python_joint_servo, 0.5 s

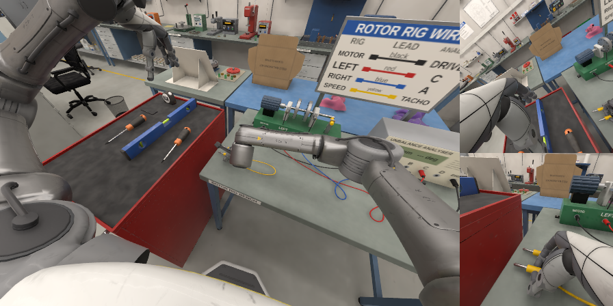R joints 74 18 -79 90 -150 67 -60, 600 173 4, 10 49 -87, 98 -20 0, 0, tips 18 39 121, 19 62 122, 7 47 73, -11 45 64. L joints 58 79 -17 124 80 -99 52, 569 363 388, 0 0 -100, -100 0 0, 104, tips 9 10 133, 25 -112 135, 6 -113 135, -11 -113 131. Torso joints 728. Base. Camera 131 24 565, 65 19 -74, 28 -96 0
right.servo_j([1.290, 0.322, -1.379, 1.578, -2.624, 1.163, -1.040])
right.gripper.move(0.000)
right.move_thumb(0.018, 0.039, 0.121)
right.move_index(0.019, 0.062, 0.122)
right.move_middle(0.007, 0.047, 0.073)
right.move_ring(-0.011, 0.045, 0.064)
left.servo_j([1.009, 1.384, -0.303, 2.158, 1.404, -1.722, 0.916])
left.gripper.move(0.104)
left.move_thumb(0.009, 0.010, 0.133)
left.move_index(0.025, -0.112, 0.135)
left.move_middle(0.006, -0.113, 0.135)
left.move_ring(-0.011, -0.113, 0.131)
torso.move(0.728)
base.move(0.000, 0.000, 0.000)

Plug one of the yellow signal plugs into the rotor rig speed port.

right.servo_j([1.330, 0.436, -1.273, 1.735, -2.530, 1.412, -0.857])
right.move_thumb(0.019, 0.051, 0.117)
right.move_index(0.022, 0.050, 0.117)
right.move_middle(0.007, 0.048, 0.068)
right.move_ring(-0.011, 0.046, 0.060)
left.servo_j([1.010, 1.384, -0.303, 2.160, 1.405, -1.723, 0.918])
